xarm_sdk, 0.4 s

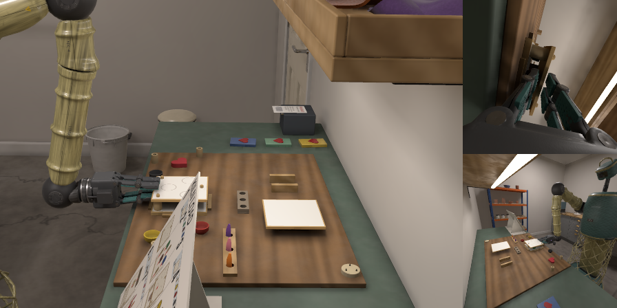R 725 -161 51, 100 -1 3, -3 0 100, 17. Base. Camera 867 -1416 660, 4 92 -38, 100 -4 2
arm.set_servo_cartesian([725.0, -161.4, 51.5, 88.0, -0.3, 89.2])
arm.set_gripper_position(128)
base.move(0.0, 0.0, 0.0)

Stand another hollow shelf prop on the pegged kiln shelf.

arm.set_servo_cartesian([707.0, -159.8, 58.2, 88.5, -0.5, 89.7])
base.move(0.1, 0.0, 0.0)
